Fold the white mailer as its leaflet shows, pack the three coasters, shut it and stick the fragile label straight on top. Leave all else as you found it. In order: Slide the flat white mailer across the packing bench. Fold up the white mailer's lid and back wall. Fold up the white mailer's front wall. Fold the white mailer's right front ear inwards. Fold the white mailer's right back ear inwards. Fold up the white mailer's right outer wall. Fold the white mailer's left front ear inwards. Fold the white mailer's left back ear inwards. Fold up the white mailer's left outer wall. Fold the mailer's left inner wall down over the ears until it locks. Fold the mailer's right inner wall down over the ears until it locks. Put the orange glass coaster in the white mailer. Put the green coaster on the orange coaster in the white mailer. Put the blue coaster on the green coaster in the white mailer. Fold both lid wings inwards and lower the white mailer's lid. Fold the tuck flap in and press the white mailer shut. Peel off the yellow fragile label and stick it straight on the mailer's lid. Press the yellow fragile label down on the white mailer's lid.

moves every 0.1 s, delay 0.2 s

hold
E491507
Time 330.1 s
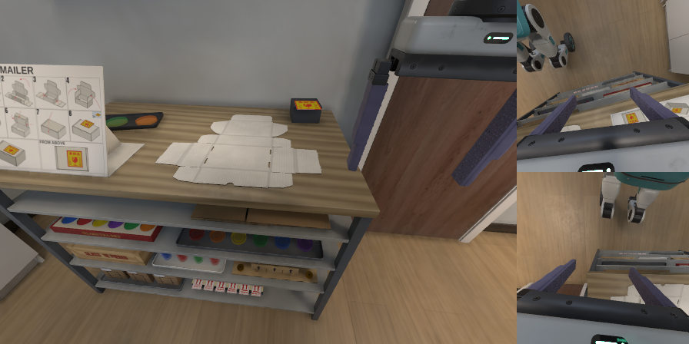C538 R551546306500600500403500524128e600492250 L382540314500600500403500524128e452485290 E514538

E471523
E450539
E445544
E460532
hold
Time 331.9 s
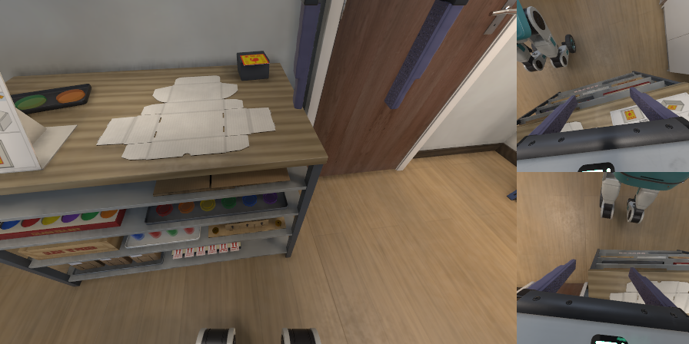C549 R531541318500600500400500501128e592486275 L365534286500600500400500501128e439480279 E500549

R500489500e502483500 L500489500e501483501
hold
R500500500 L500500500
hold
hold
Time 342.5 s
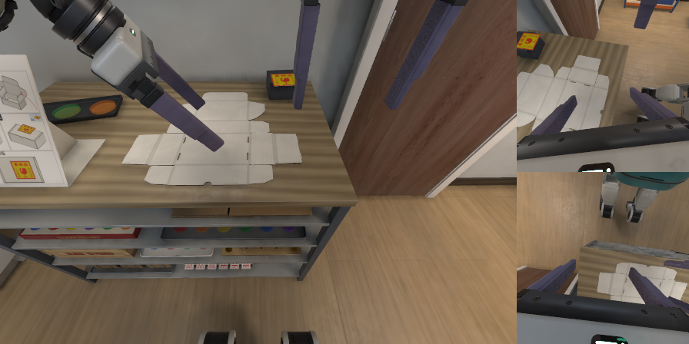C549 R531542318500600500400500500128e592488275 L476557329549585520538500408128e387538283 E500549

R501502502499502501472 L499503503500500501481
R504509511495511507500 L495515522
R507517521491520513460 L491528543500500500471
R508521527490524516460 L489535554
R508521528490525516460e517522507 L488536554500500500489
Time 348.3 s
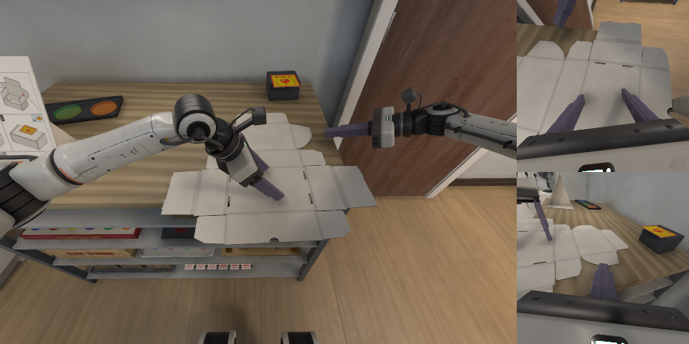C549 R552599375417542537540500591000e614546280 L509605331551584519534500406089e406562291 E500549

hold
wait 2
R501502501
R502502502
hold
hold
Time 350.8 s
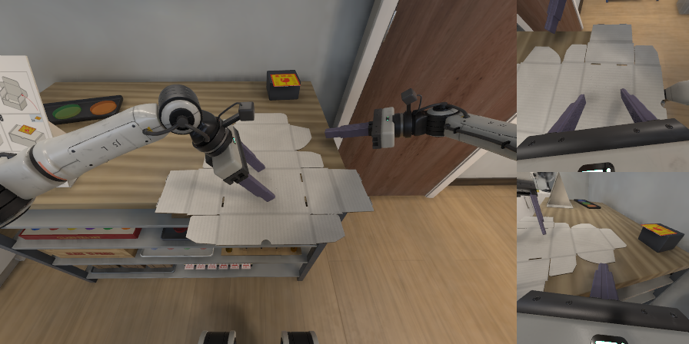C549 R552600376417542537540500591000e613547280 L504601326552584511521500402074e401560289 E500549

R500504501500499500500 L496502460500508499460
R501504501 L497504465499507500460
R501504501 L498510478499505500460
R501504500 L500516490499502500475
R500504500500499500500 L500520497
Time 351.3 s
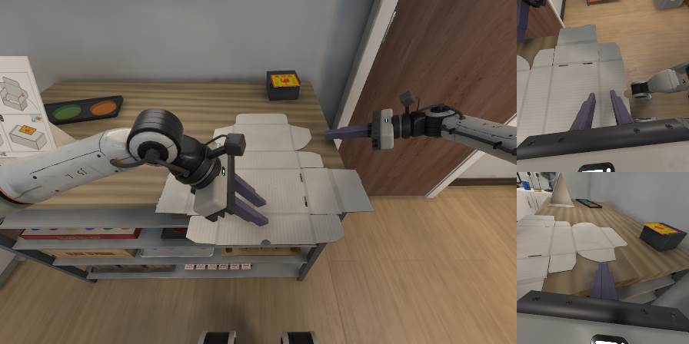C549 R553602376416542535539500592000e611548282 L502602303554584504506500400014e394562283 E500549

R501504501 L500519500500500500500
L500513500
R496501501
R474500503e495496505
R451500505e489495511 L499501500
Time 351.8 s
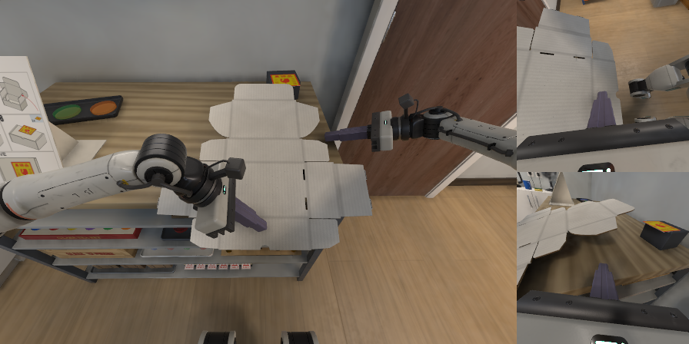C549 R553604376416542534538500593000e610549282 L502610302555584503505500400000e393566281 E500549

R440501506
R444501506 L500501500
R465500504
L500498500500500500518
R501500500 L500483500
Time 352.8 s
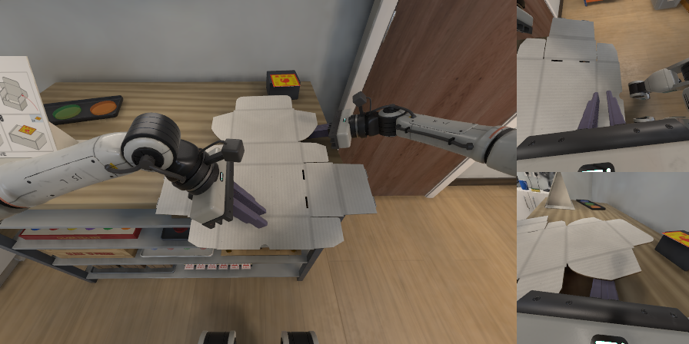C549 R526604379416542534538500593000e602548288 L502600304554584505508500400029e394561284 E500549

L500495541500479500527
L499497540500479500500
L499504531501483500500
L499512521501489500500
L500519510500495500500
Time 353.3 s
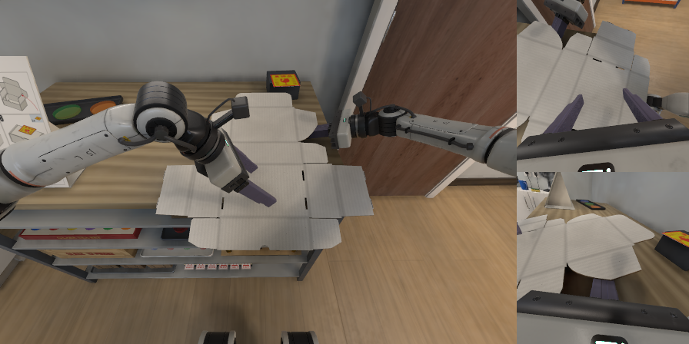C549 R527604379416542534538500592000e602548288 L501595325549584524545499411095e400559289 E500549

L500523503500498500500
L500524500
L499524499
L499518498
hold
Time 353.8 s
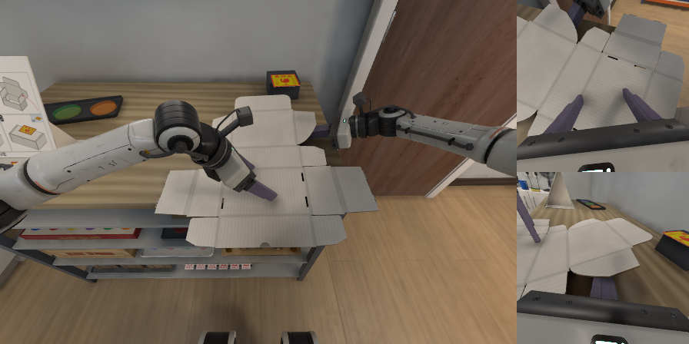C549 R527604379416542534538500593000e602549288 L502604330547584529552500414095e400563287 E500549

hold
R500489500502494507500
R500475498505489515500
R500466490505487516500
R499461482504488514500
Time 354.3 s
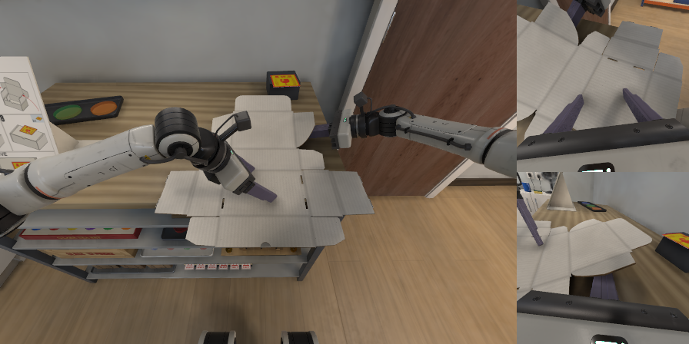C549 R527602379413538532535500594000e601550289 L502605330548582529552500414095e399564287 E500549

R499461476502489510500
R500466472500489506500e514487493
R500470468500489504500e517484491
R500475464500490502500
R500481461500490501500
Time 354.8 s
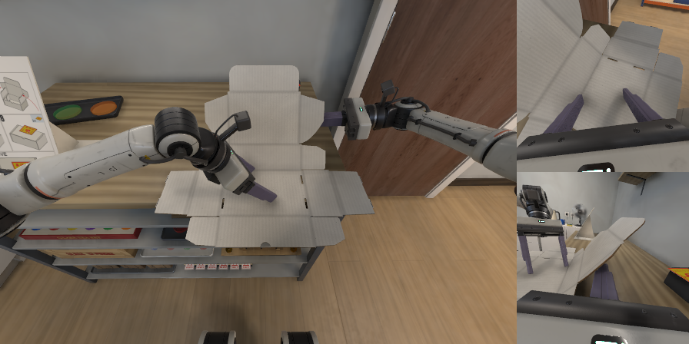C549 R526581367402516512512500599000e605549287 L502604330548583529552500414095e399564287 E500549

R500487466499491501500
R500501500499499500500
R500515536500508500500
R500529549500511499500
R500538547499512498500
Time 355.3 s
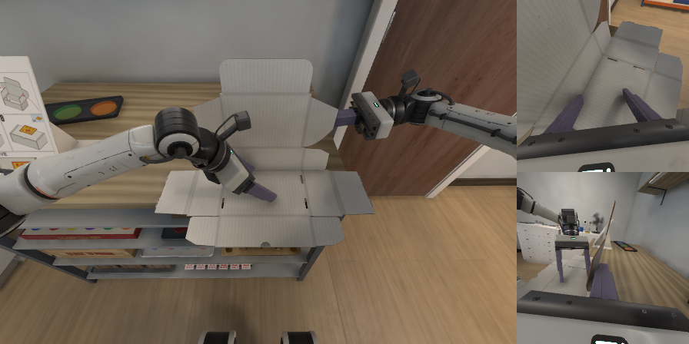C549 R526574357401515503503500600000e608548285 L502604330548583529552500414095e399564287 E500549

R500546541498514493500e478512512
R500549534498514489500
R501532521499509491500
R501515509499504496500
hold
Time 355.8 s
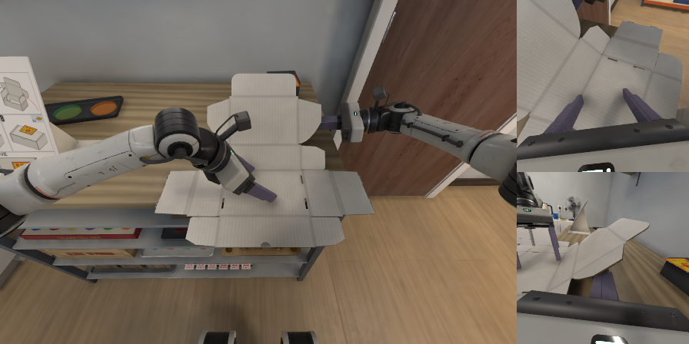C549 R526593376405523522523500597000e597554291 L502605330548583529552500414095e399564287 E500549

hold
hold
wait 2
R500502502
hold
hold
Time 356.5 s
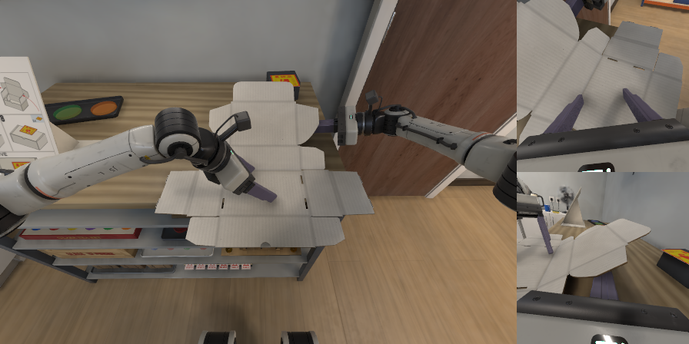C549 R527596378407527525526500597000e597554291 L502605330548583529552500414095e399564287 E500549

hold
R500501505 L499515502
R500501509 L499515507
R500502510 L499515511
R500503510 L499516513
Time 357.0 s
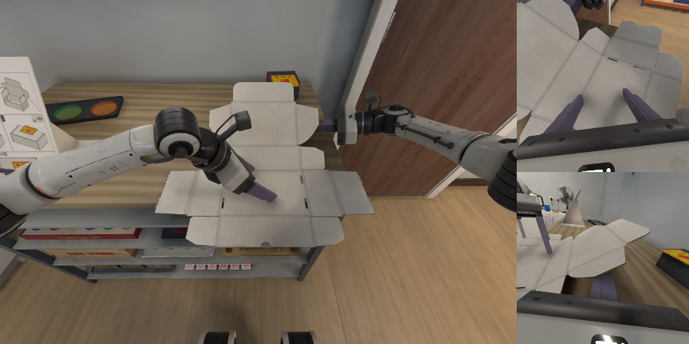C549 R527596380407526525526500597000e596555292 L502605331548583529551500414095e400564287 E500549

R500502507 L498516509
L498516506
hold
R500502502
hold
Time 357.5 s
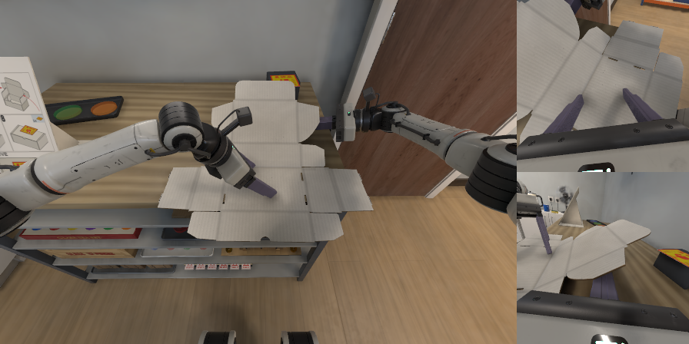C549 R526596382407526525526500597000e590556294 L502605334548583528551500414095e401564288 E500549

hold
hold
R500503502
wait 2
R500502502
hold
L496509503499500502492
L492497503499501501500
L476491502499505501485
L455490499500510499500
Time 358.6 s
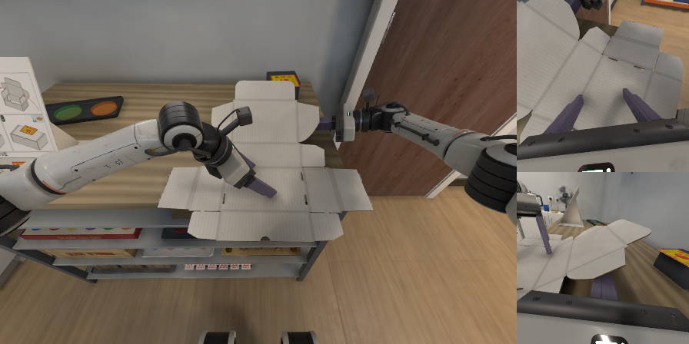C549 R526597382407526525526500597000e589556294 L501604333548583528551500414095e400563288 E500549

L441495497501513499493
L436500498501514499500
L436501498500514499497
L436500498500514499500
L445502497500512499500
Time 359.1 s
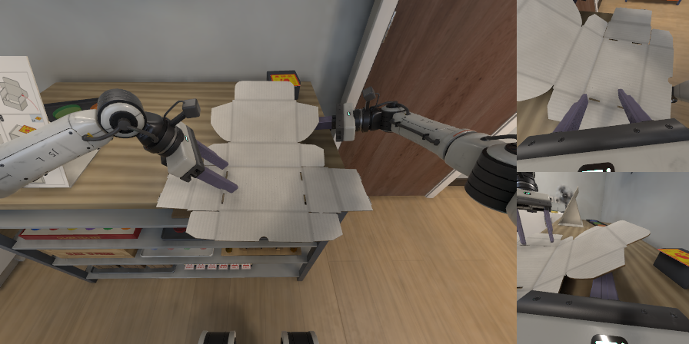C549 R526597382407526525526500597000e589556294 L477602333552583519535500406073e383559275 E500549

L461507498500509499500
L478513499500506500500
L491517500
R500492494501499502500 L498515500
R500478485502496507500
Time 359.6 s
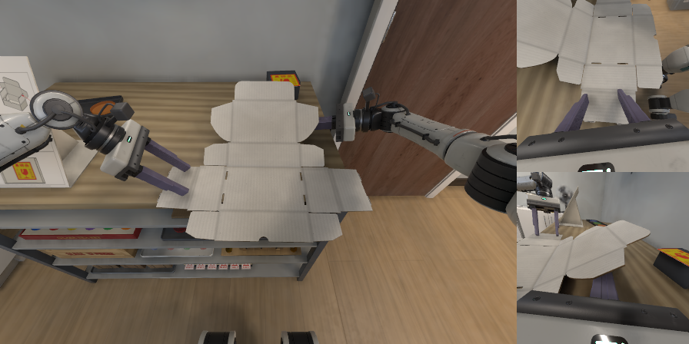C549 R526597382407527525526500597000e589556294 L452604332557581509516500401070e374556263 E500549

R500470477501493509500
R499471471501491507500
R499477466501490504500
R499485463500489502500e521489488
R498493461499489501500 L498515500
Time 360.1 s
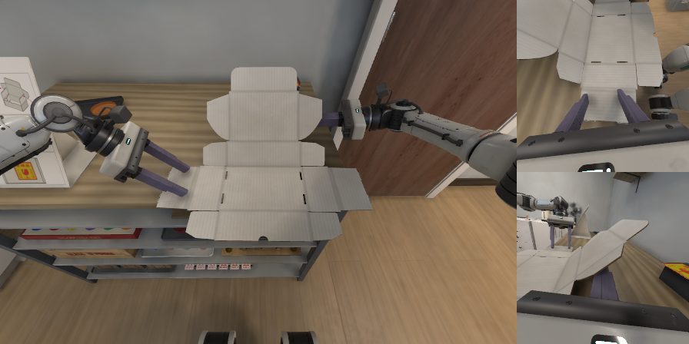C549 R526584371402516516516500599000e602552288 L452605333559580509516500401069e373557263 E500549

R496502460500489500500
R493511462500491499500
R488519466499493498500
R484524472499495496500
R483526478500497495500
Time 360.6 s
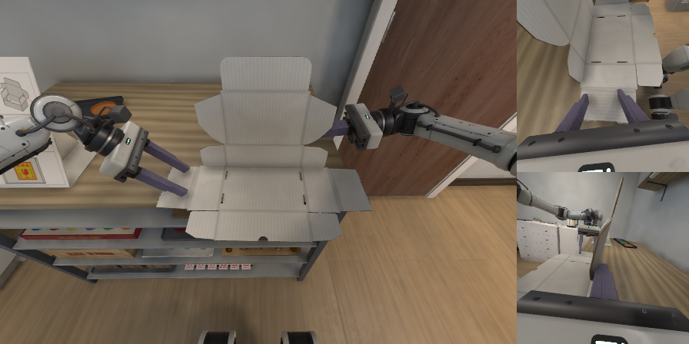C549 R525583352401515500500499600000e609550283 L452604333559580509516500401069e373557263 E500549

R485523482500499494500e505496496
R490520483500501492500e510491492
R495512488500502493500
R497506495500501496500
R505500506499499501500
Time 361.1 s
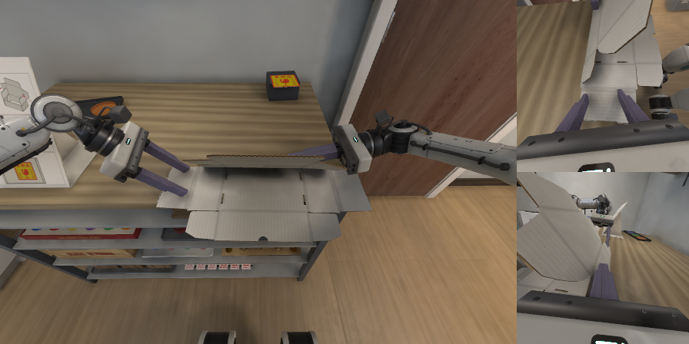C549 R518593339403524496496500600000e614550279 L452605333559580509516500401069e373557263 E500549

R517491520499498507500
R531487529499499509500
R539487529500502507500
R543492526500504504500 L498509500
R545497524500506502500 L498499500
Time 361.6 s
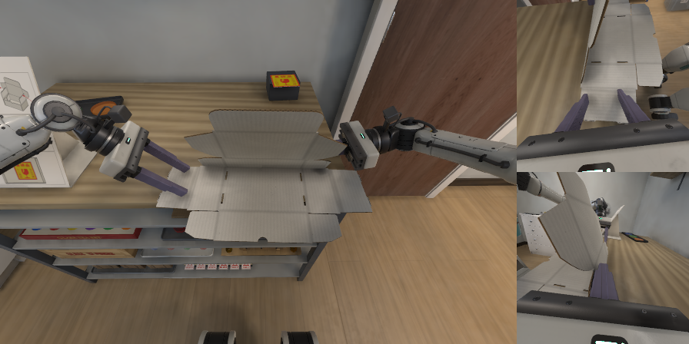C549 R525591344402519496496500600000e612551280 L452604333559580509515500401069e373557263 E500549

R545500522500508501500 L498488500
R546502519500509500500e501500498 L500477500
R536503514500508500500e501500499 L501479500
R517502507 L501490500
L500498500
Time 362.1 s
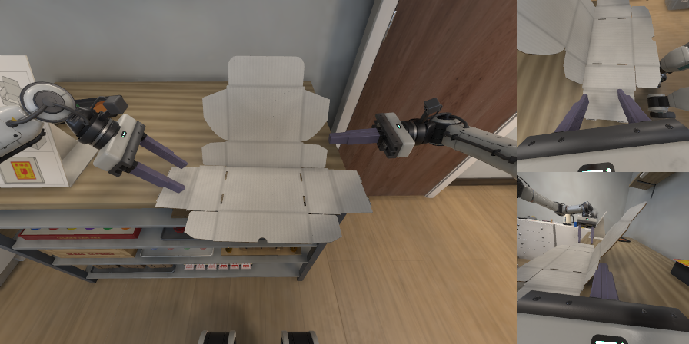C549 R550589356401515508508500600000e611553280 L451599332557582509516500401070e373555263 E500549

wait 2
L500501500
hold
R499500499 L500501500
R499499498
R500499499 L500501500
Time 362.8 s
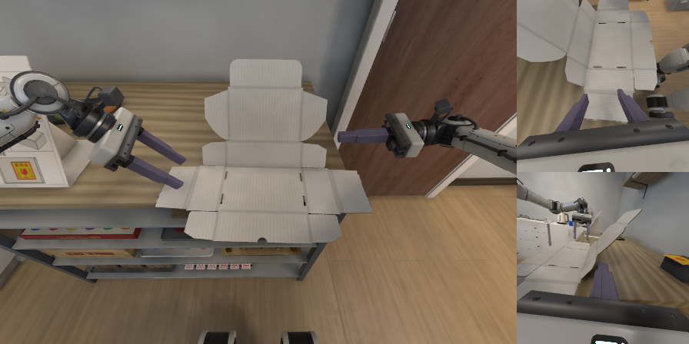C549 R554589358402515511511500599000e611553280 L451597332557582509516500401070e373554263 E500549

hold
hold
R501501483500502500500 L518498499500499501473e505498509
R501502466500503501500 L535495499
R503503456500503501500 L544492499500499502472
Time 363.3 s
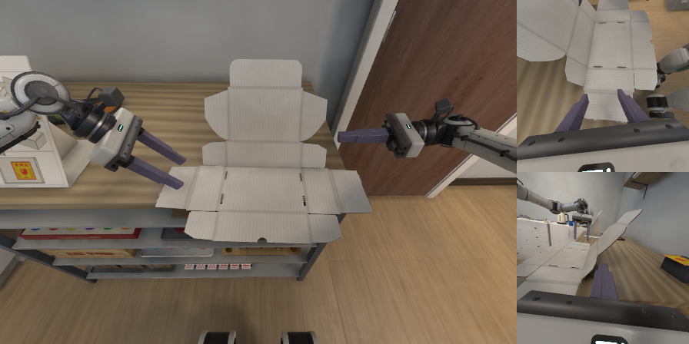C549 R554589357402515512512500599000e612553279 L452597332557582509516500401070e374554263 E500549

R501503450500504501500 L550494500500498502500
R501503442500505501500 L557497503500497502500
R502503438500505502500 L561501506500497502500
R502503438501504502500 L560507509500497501500
R501503439501504501500 L549516509500498501500
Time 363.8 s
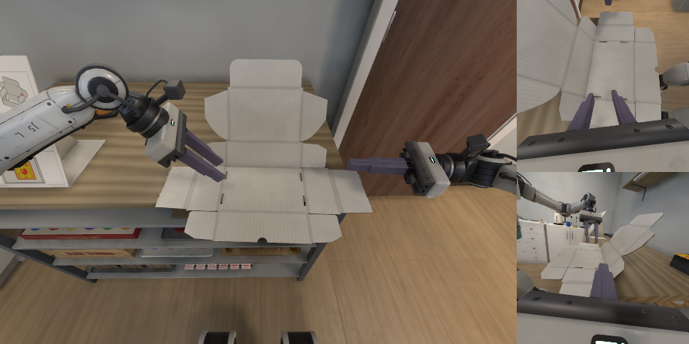C549 R554591326403513521522500598000e633547247 L483594333553584511520500402042e389556282 E500549

R500504439500504501500 L535522507
R494509443500504502500 L518522504500499500500
R487515450500504502500 L505519502
R476522460500503501500 L499517501
R467528468500503501500 L499515500
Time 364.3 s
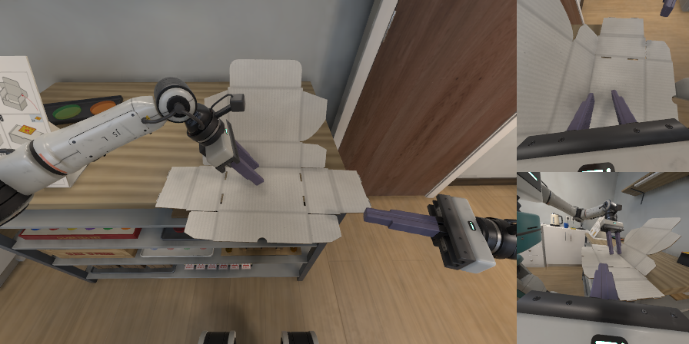C549 R553594298405511530530500595000e637539225 L499603336551585511522499403042e402559290 E500549

R462533476500503501500 L498516500
R462532484500503501500
R471523493500502500500
R481512500
R487507504
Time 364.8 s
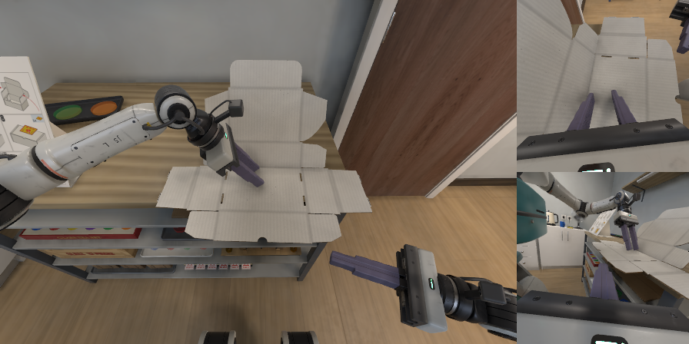C549 R534610284407508536537500593000e636547232 L499605336553584512522500403042e401561289 E500549

R488506505e498513500
R488506505e497516497
R486508507499501500500e496519499
R478508517
R471507524
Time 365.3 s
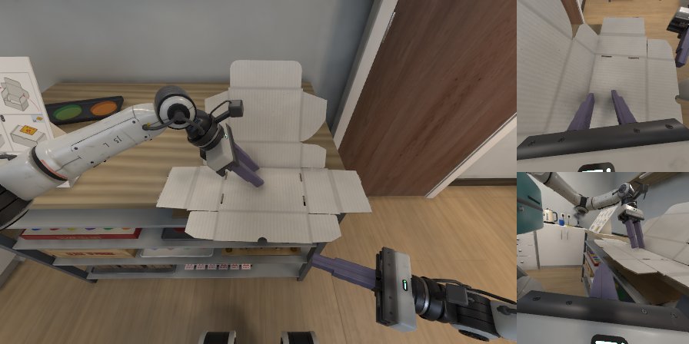C549 R526613286407509537537500593000e635555234 L499605337553584512522500403042e401561289 E500549

R472503524e490527509
R479496518500500499500e492519504
R490487509499498498500e499500503
R497478503499495497500e505485503
R500475501499492496500
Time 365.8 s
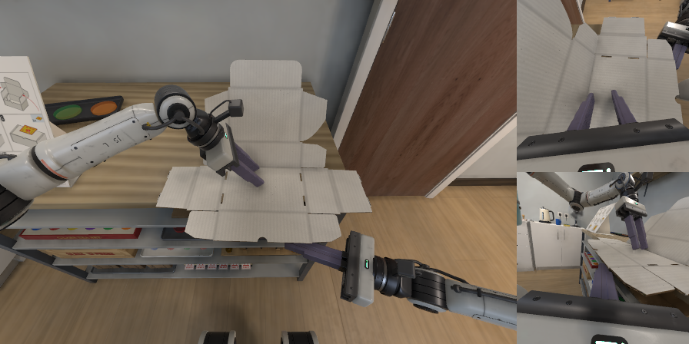C549 R514612295407509535535500593000e631565238 L499605336553584512522500403042e401561289 E500549

R500475502499490496500
R500475506498491496500
R500477510498492495500
R500480515499493494500
R500484520499494494500
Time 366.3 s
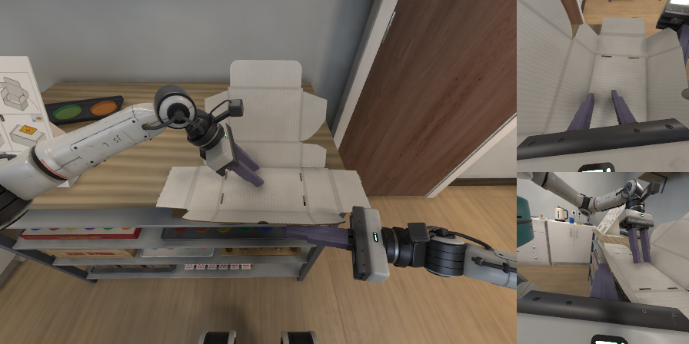C549 R514599297404518520521500598000e633554244 L499605337553584512523500403042e401561289 E500549

R501488523498495493500 L499516500499500502500
R501491525498496492500
R501495528498497490500
R501500529498498488500
R501505530499499487500e489480528
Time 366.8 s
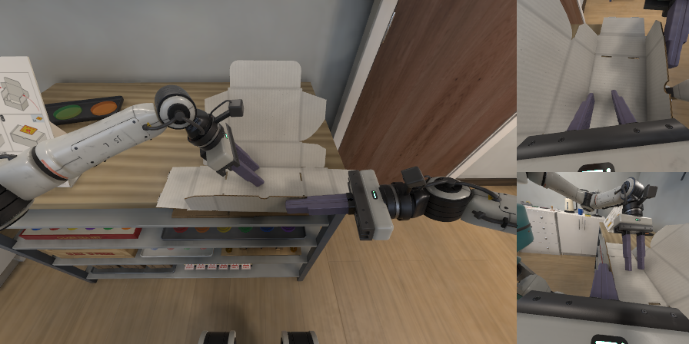C549 R514593307405530511511500599000e632548252 L499605337553584513523500403042e401561289 E500549

R502508529499500488500e489482525
R502506520
R502503507500502500500
R505498490501502507500
R510496478501502512500
